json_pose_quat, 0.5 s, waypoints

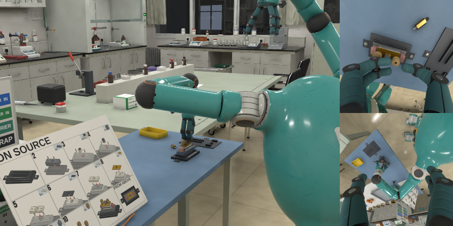R 283 64 507, -3 26 -97, -99 -14 -1, 126, tips 0 -75 146, 12 74 147, -12 74 147. L 407 303 71, 0 0 -100, 80 -61 0, 18, tips 0 18 129, 12 -17 130, -12 -16 130. Base. Camera -1019 911 567, 91 -33 -24, -35 -94 -1
{"right": {"position": [0.283, 0.064, 0.507], "rotation": [0.089, -0.751, 0.648, 0.095], "gripper": 0.126, "thumb": [0.000, -0.075, 0.146], "index": [0.012, 0.074, 0.147], "middle": [-0.012, 0.074, 0.147]}, "left": {"position": [0.407, 0.303, 0.071], "rotation": [0.001, 0.896, 0.444, -0.001], "gripper": 0.018, "thumb": [0.000, 0.018, 0.129], "index": [0.012, -0.017, 0.130], "middle": [-0.012, -0.016, 0.130]}, "base": [0.000, 0.000, 0.000]}

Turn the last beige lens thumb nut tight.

{"left": {"position": [0.412, 0.304, 0.071], "rotation": [-0.001, 0.537, 0.844, -0.003], "thumb": [0.000, 0.019, 0.129]}}
